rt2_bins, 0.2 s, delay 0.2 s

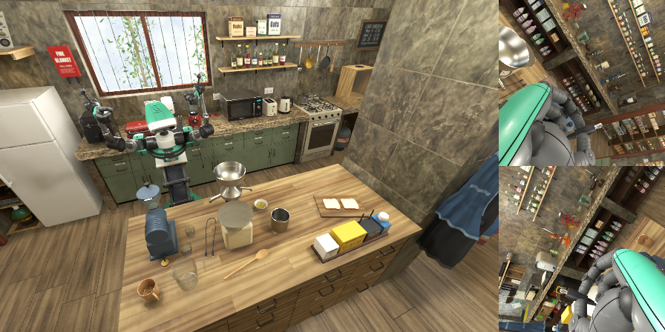R 547 -205 720, 43 90 5, 87 -40 -29, 0, tips 18 35 106, 19 56 108, 7 45 63, -10 44 56, -23 42 51. L 419 196 718, 42 -91 4, -87 -39 29, 1, tips 18 -35 106, 20 -56 108, 6 -46 63, -10 -44 56, -23 -42 51. Base. Camera 1843 89 1155, -75 30 -58, 37 93 0

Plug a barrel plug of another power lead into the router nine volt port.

0 128 128 128 128 128 128 255 128 128 128 128 128 128 128 128 128 128 128 128 128 128 128 128 128 128 128 128 128 255 128 128 128 128 128 128 128 128 128 128 128 128 128 128 128 128 101 128
